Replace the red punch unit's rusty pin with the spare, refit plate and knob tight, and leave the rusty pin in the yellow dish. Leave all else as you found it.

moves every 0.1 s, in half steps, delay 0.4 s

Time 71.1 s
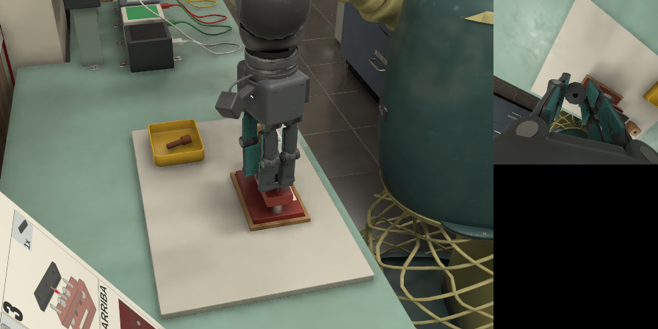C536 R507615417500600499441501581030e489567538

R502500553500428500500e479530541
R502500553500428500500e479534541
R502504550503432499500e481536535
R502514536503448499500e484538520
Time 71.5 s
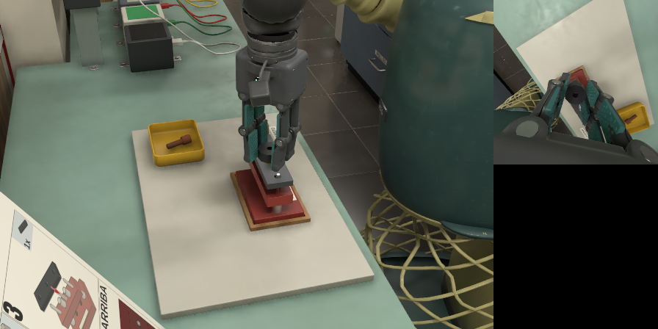C536 R508615428500600499408500539030e484574547

R502526521503468499500e476574503
R500520510500484500500e478574492
R498508503500496500500e490538493
hold
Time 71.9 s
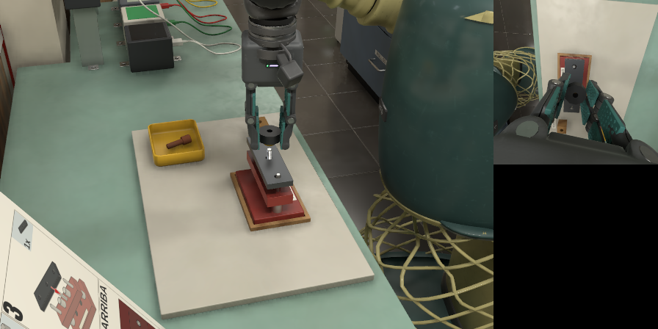C536 R508616439500600499401500489030e480582555

hold
hold
hold
R503506499
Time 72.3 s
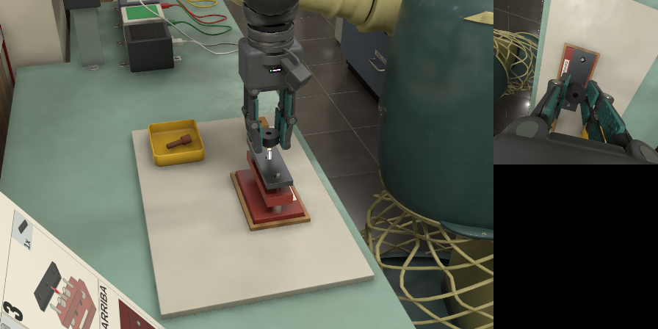C536 R508619441500600499402500478030e477591554

R503514499500498500500e496518495
R501516498e496522492
R500514500
R502508501
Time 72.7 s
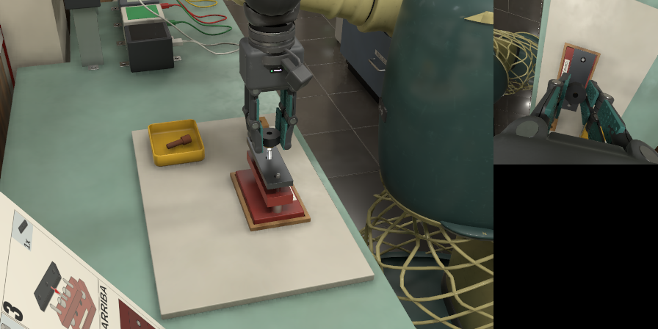C536 R508619441500600499402500479030e477591554

hold
hold
R501508498
R501514498501508498500
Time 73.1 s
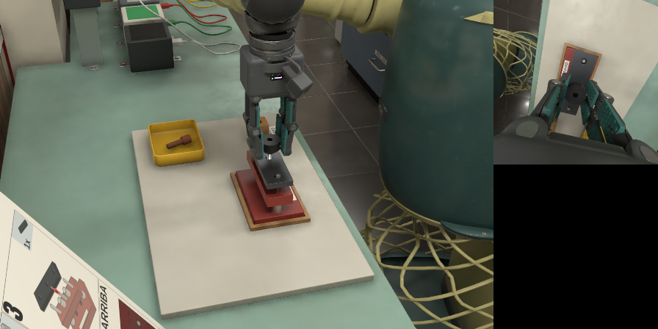C536 R508622441500600500402500478030e476595553

R500510500501544498500e501492506
R502506501500582500500e504478508
R502506501500600500500e508466510
R502506501500608500500e509462511
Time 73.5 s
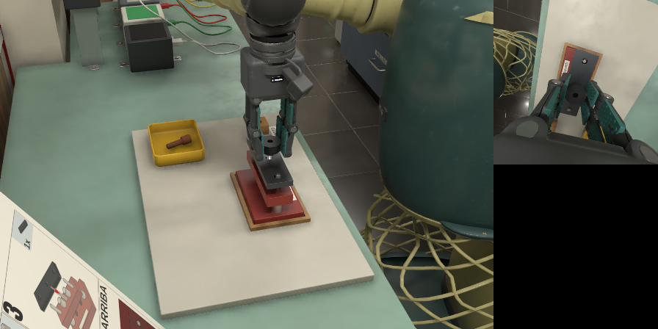C536 R508624441500600500402500478030e476595553

R503506499502610501500e512458508
R503506499501610498500e513456509
R503506499501610498500e515454510
R503506499502610501500e516454509
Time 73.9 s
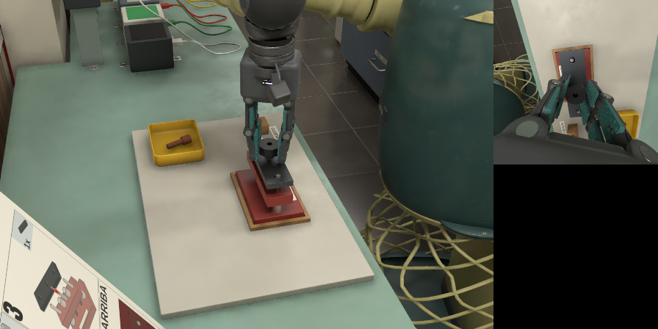C536 R508624441500600499407500537030e478588556

R503506499502610501500e517454507
R503506499501612498500
R503506499501612498500e523446506
R503506499503612499500e522450503
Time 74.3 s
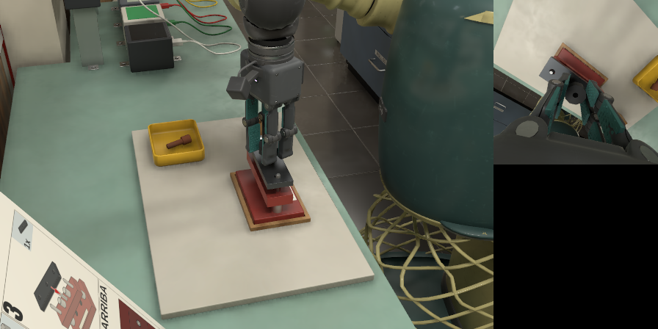C536 R508624441500600499463501593030e481578558

R503506499503610499500e525448503
R503506499503610499500e530444502
R503506499503610499500e533442498
R503506499503610499500e536442498
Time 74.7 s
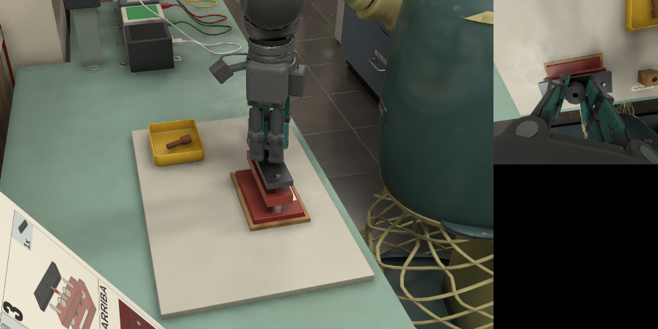C536 R508624441500600499542501591030e485567559

R503506499503610499500
R503506499503610499500e543438493
R503506499503610499500e545442492
R503506499501612498500e550440488
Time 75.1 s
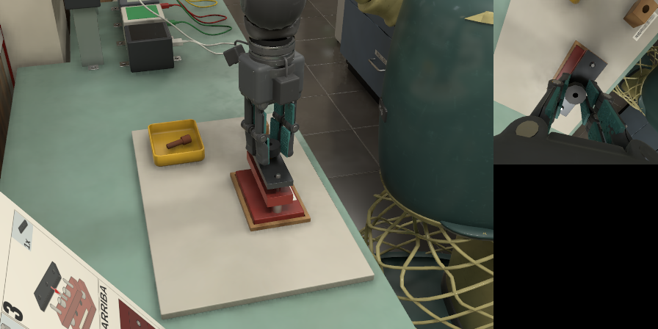C536 R508624441500600499595500532030e492554560

R503506499503612499500e555438484
R503506499503610499500e557438481
R503506499502610501500e564438478
R503506499502610501500
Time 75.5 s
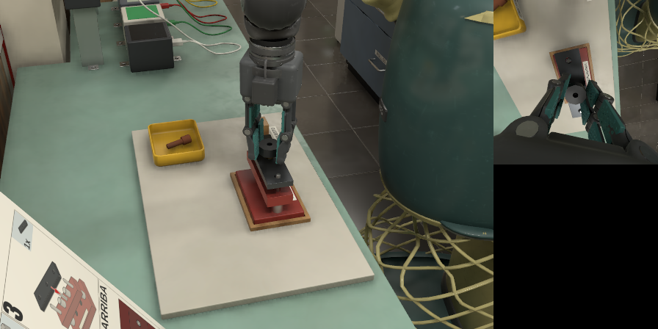C536 R509624441500600499588500453030e503541559

R503506499503610499500e572442470
R503506499503610499500
R503506499503610499500e579448462
R503506499503610499500e582454459
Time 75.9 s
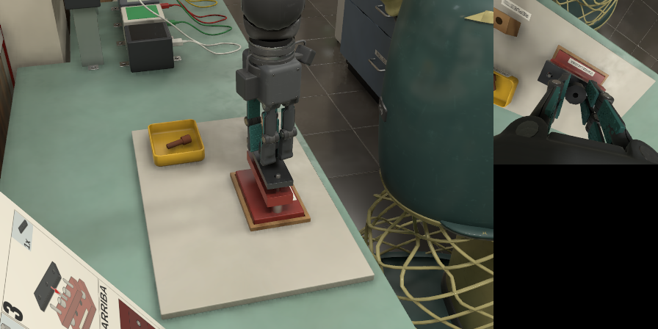C536 R509624441500600499526499403030e516527555

R503506499503610499500e585456454
R503506499504612501500e590460448
R503504499504612501500
R502504501503610499500e593472443
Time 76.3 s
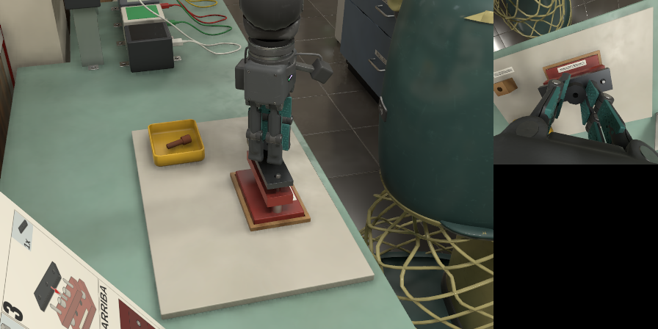C536 R509624441500600499448499414030e532516548

R502504501503610499500e590478440
R502504501503606499500
R503504499503570499500e558494458
hold
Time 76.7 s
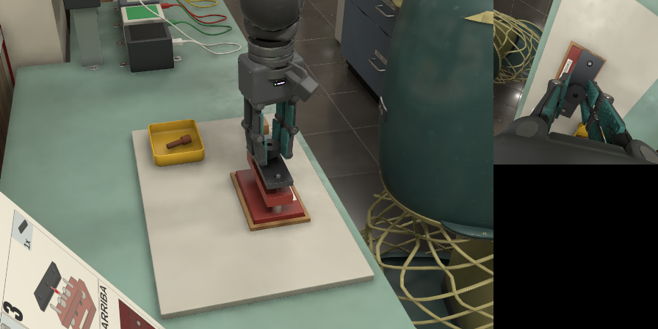C536 R509624441500600499402500479030e552509537

R502504501502506501500
hold
hold
R503504499501500498516
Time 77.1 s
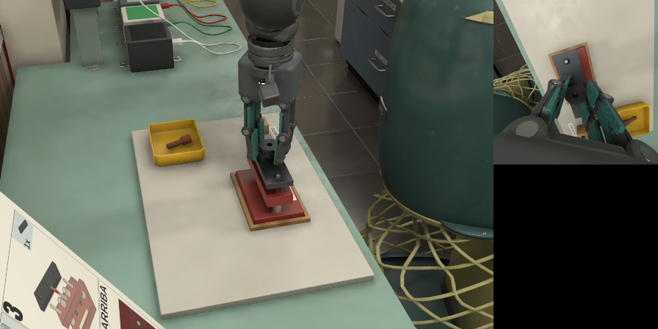C536 R509624441500600499408501539030e564507529

hold
R500502500502500501500
hold
R500500500500496500500
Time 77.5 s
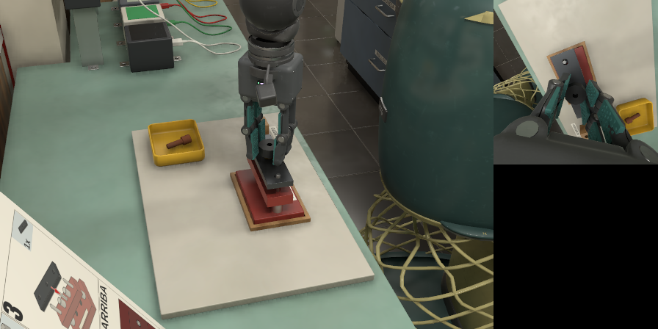C536 R509624441500600499408500540030e564507529

R500500500500460500500
R500500500500416500500e428510548
R500500500498394499500
R499502502498392499500e405524556
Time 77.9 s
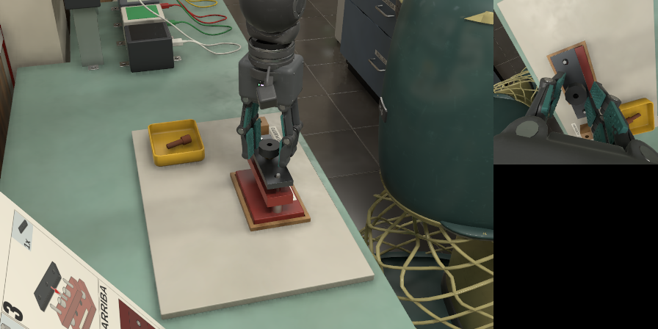C536 R509625441500600500408500539046e564507529

R503500499500394500500
R501500498500392500500e408538548
R500500500498390499500
R497500501499392497500e410550542
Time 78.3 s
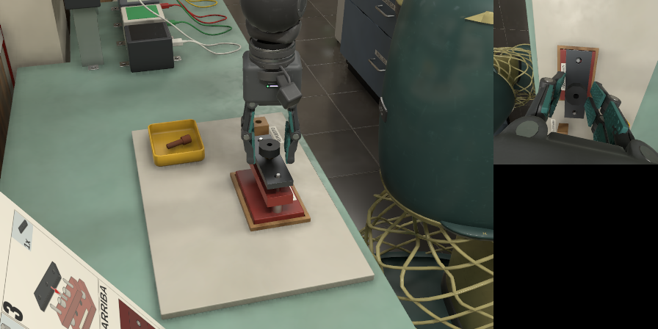C536 R509625441500600500402500479046e547510540

R501500498501392498500
R501502498500392500500e421554530
R502502501500390500500
R499500502498392499500e429562526
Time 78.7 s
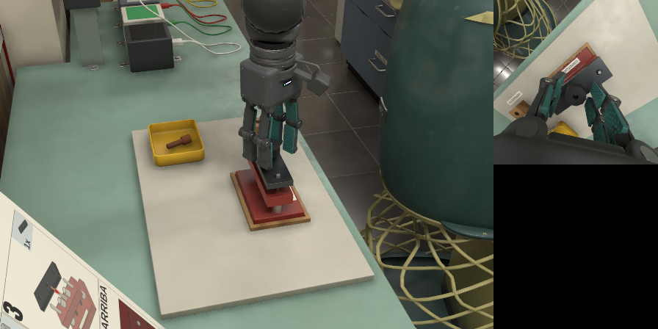C536 R509625441500600500448500415046e528519550

R501500498498392499500e431566523
R501500498500392500500e435566516
R502500501500392500500
R501500498500390500500e445564509
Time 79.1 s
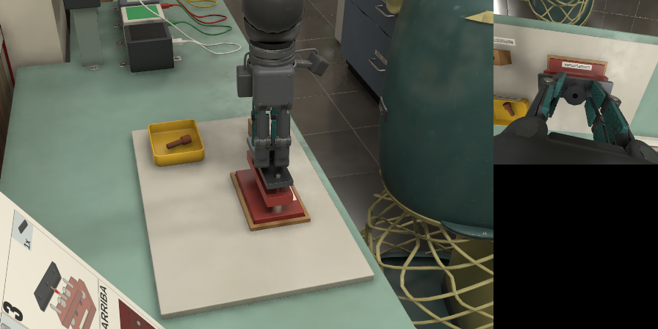C536 R509625441500600500526500403046e512531556

R500500500500392500500
R500502500500392500500e453564504
R501500498500392500500
R501502498501392498500e461564500
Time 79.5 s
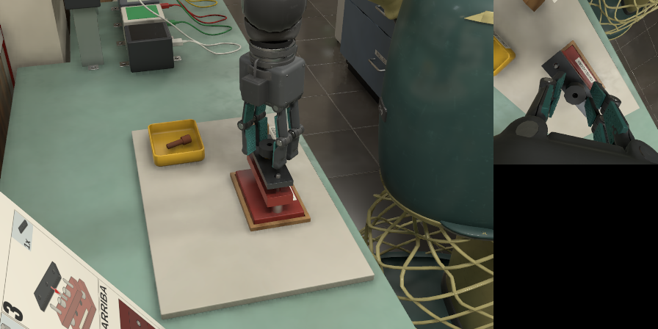C536 R509624441500600500588500453046e499545559

R501500498500392500500e463564497
R500502500500390500500
R500500500500392500500e472556495
R503500499500390500500e473560493
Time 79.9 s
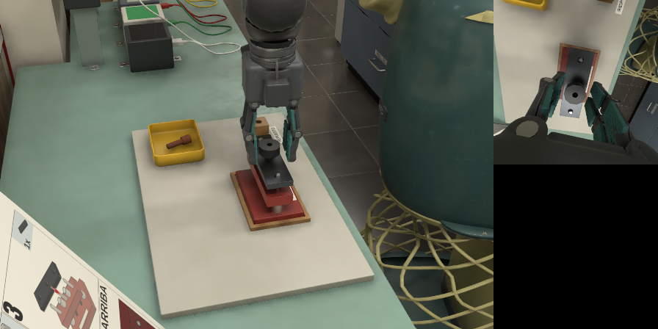C536 R508624441500600500595500531046e490558559

R500500500500390500500e476558493
R500500500500392500500
R500500500500392500500e480550494
R500500500500392500500e481554489
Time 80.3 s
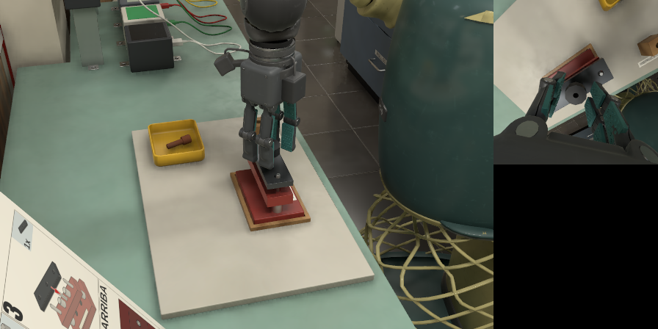C536 R509624441500600500543500590046e484571559

R500502500501390498500e484552489
R503502499500390500500e486546488
R503500499500392500500e489542488
R500500500500396500500e491538489
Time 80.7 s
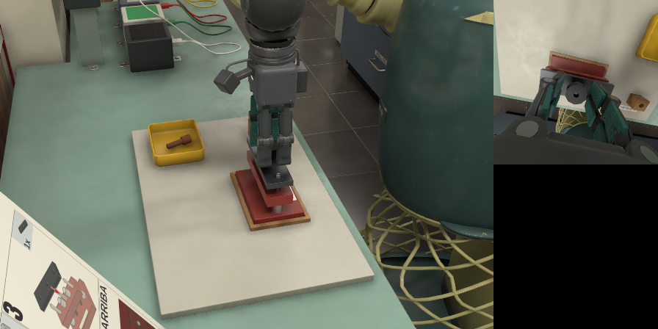C536 R509624441500600499464500593046e479582557

R500500500500396500500e492538487
R500500500500398500500e492538487
R500500500500426500500
R500500500500468500500
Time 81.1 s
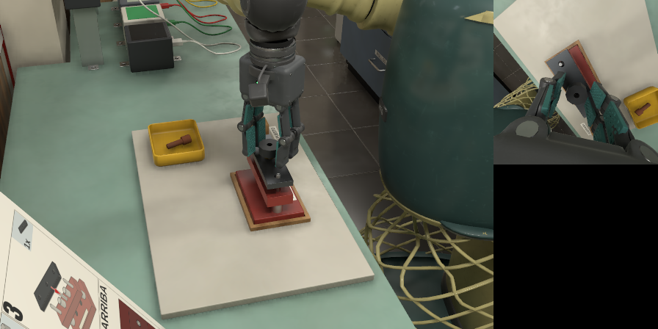C536 R509624441500600500408500539046e477591555

hold
hold
R500500500500502500460
R500500500500502500460
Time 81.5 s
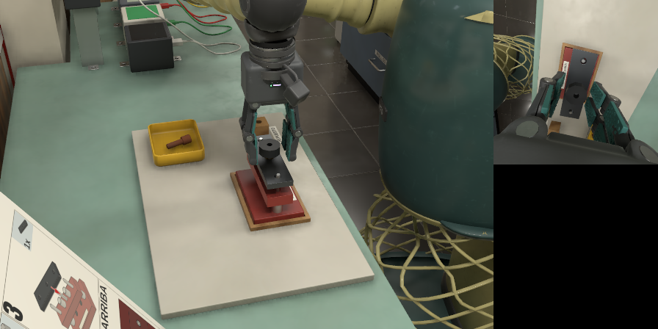C536 R508624441500600500402500478046e476596553

R500500500500500500460
R501500498500500500490
R501500498500502500490
R501500498500530500490e502492501
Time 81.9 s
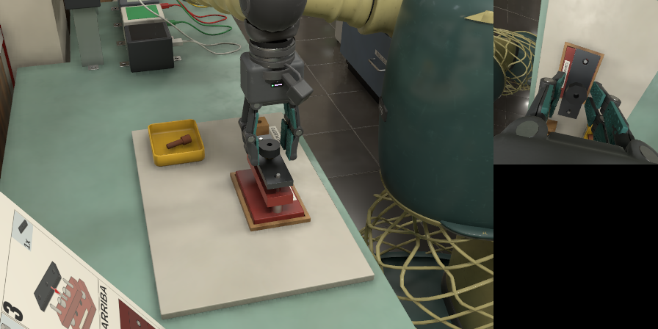C536 R509624441500600500402500478032e476596553

R501500498500572500500e504478508
R501500498500598500500e508466506
R501500498502604501500e509462508
R501500498502606501500e510458510
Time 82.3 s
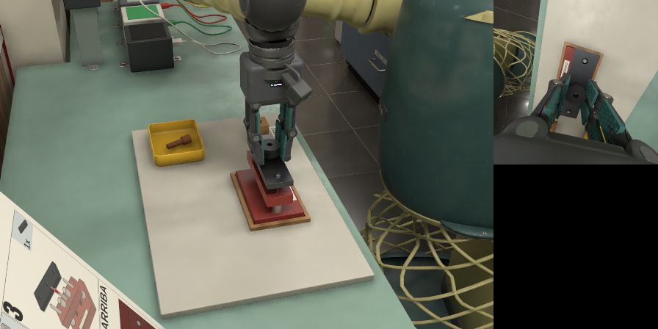C536 R508624441500600500402500481029e476596553

R501500498500608500500e512456511
R501500498502608501500e514452507
R501500498502608501500e515452506
R503500499502608501500
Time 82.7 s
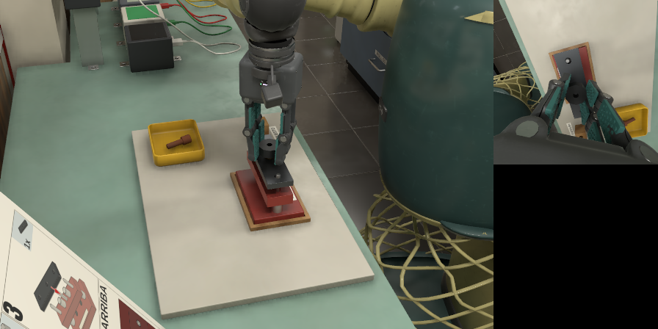C536 R508624441500600500413500549029e478588556

R503500499502608501500e520448506
R503500499502610501500
R503500499501608498500e522448503
R503500499503610499500e524448504
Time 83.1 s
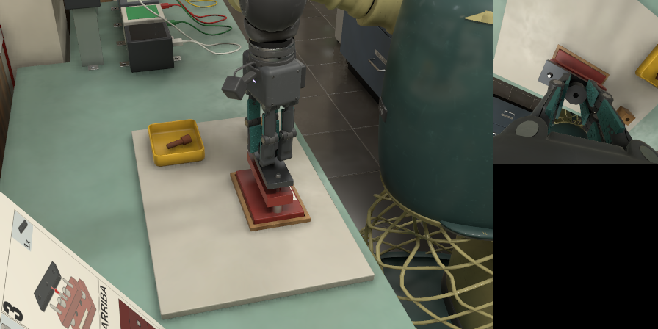C536 R508624441500600499475501597029e481577558

R503500499503608499500e526448501
R503500499503608499500e530444502
R503500499503608499500e534440499
R503500499501610498500e537440496
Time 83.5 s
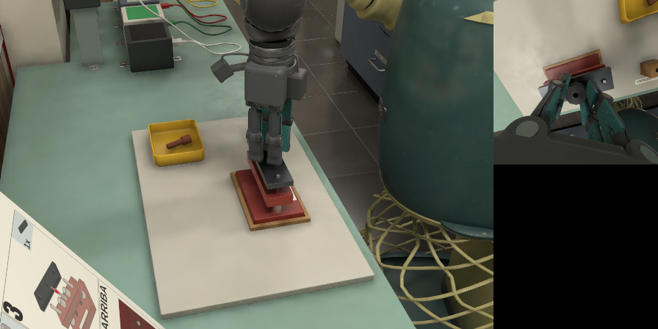C536 R508624441500600499554501584028e486566559

R503500499501610498500e539440496
R503500499503608499500e543440493
R503500499501610498500
R503500499501608498500e551438489
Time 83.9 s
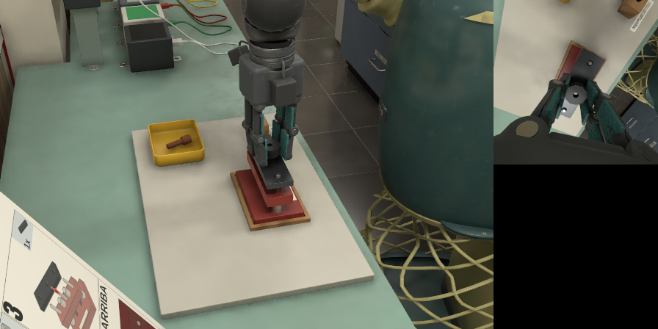C536 R508624441500600499598500519028e493553560

R503500499503608499500e552440485
R503500499503608499500e556440483
R503500499502610501500e564440478
R503500499502610501500
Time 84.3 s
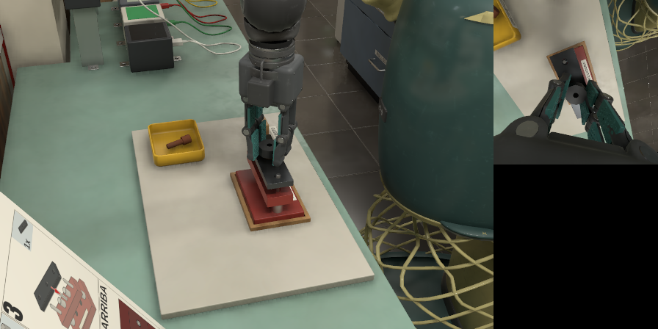C536 R508625441500600499581500442028e503540558

R503500499503608499500e574442471
R503500499503610499500
R503500499503608499500e579448462
R503500499503608499500e582454459
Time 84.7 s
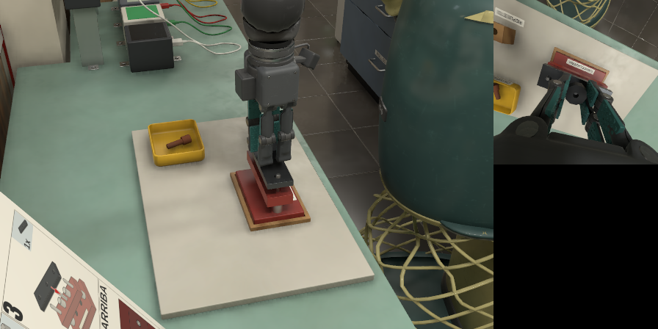C536 R509625441500600499514499401028e516527554

R503500499503608499500e585458454
R503500499504608501500e588462449
R503500499504608501500
R503500499503608499500e590474443
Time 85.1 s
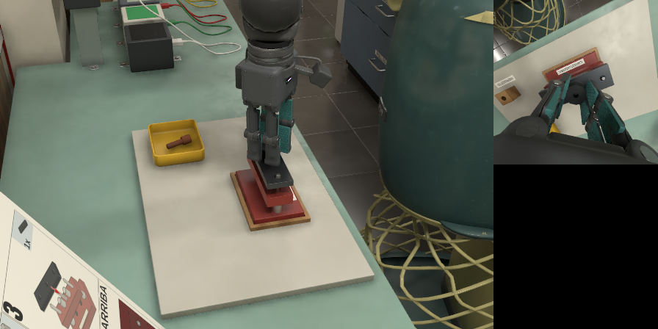C536 R509625441500600499437499422028e534516547

R503500499503608499500
R501500498503584499500
R501500498503542499500
hold
